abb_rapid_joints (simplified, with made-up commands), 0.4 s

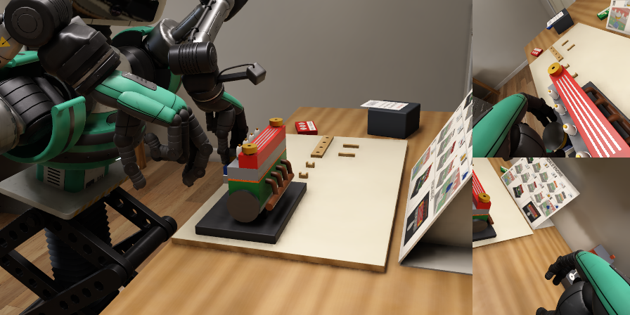R joints 147 93 -100 107 106 -84 -12, 458 -399 1031, 1 1 -100, 87 50 1, 43, tips 15 18 124, 24 76 126, 6 76 125, -10 40 66, -21 39 60. L joints 143 -5 -110 90 125 -108 172, 399 -39 933, -1 0 -100, 1 -100 0, 42, tips 14 -19 124, 24 -76 125, 6 -76 125, -10 -43 56, -22 -42 51. Torso joints 144. Base. Camera 759 -907 1256, -35 87 -34, 93 36 -6
T_ROB_R: MoveAbsJ [146.7,93.2,-99.8,107.0,106.2,-84.2,-11.7], v10, fine, tool0;
T_ROB_R: g_MoveTo 42.7;
T_ROB_R: Set_thumb [15.0,18.1,124.3];
T_ROB_R: Set_index [24.2,76.0,125.7];
T_ROB_R: Set_middle [5.9,75.6,124.9];
T_ROB_R: Set_ring [-9.8,40.0,65.9];
T_ROB_R: Set_little [-21.5,38.7,60.0];
T_ROB_L: MoveAbsJ [142.5,-5.3,-109.6,90.4,125.1,-107.9,172.4], v10, fine, tool0;
T_ROB_L: g_MoveTo 42.0;
T_ROB_L: Set_thumb [14.2,-19.4,124.0];
T_ROB_L: Set_index [23.8,-76.5,125.2];
T_ROB_L: Set_middle [6.2,-76.3,125.0];
T_ROB_L: Set_ring [-9.8,-42.7,56.2];
T_ROB_L: Set_little [-21.9,-41.6,50.9];
Set_torso [143.7];
Set_base [0.0,0.0,0.0];

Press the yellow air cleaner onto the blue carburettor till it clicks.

T_ROB_R: g_MoveTo 43.2;
T_ROB_R: Set_thumb [14.9,18.0,124.6];
T_ROB_R: Set_index [24.0,76.3,125.1];
T_ROB_R: Set_middle [5.9,75.7,124.5];
T_ROB_R: Set_ring [-9.9,40.0,65.3];
T_ROB_R: Set_little [-21.3,38.6,60.1];
T_ROB_L: MoveAbsJ [143.7,-4.2,-108.6,90.3,125.6,-109.5,171.7], v40, fine, tool0;
T_ROB_L: g_MoveTo 49.1;
T_ROB_L: Set_thumb [15.0,-15.2,124.0];
T_ROB_L: Set_index [23.7,-79.3,125.1];
T_ROB_L: Set_middle [6.1,-79.2,124.9];
T_ROB_L: Set_ring [-9.8,-41.7,63.9];
T_ROB_L: Set_little [-20.9,-38.4,56.9];
Set_base [-0.1,0.1,0.0];
